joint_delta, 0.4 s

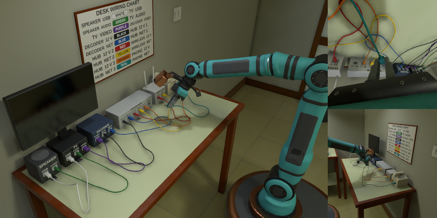R joints 39 -7 115 25 48 -48, 576 -326 136, 53 -3 -85, 6 100 1, 15. Base. Camera 723 928 915, -8 -84 -54, -100 9 0

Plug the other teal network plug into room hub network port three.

R509568480390390735485 B500500500
